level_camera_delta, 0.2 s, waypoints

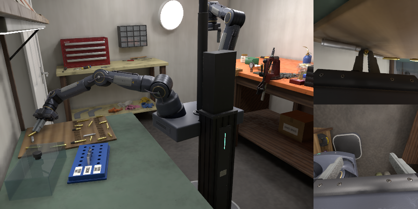R 377 139 1770, 0 100 0, 88 0 48, 110. L -661 520 1210, -25 56 -79, 95 0 -30, 10. Base. Camera 547, -1 31 95, 100 4 0

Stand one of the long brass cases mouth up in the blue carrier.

R500500500500500500500 L513475487507490499490 B500500500
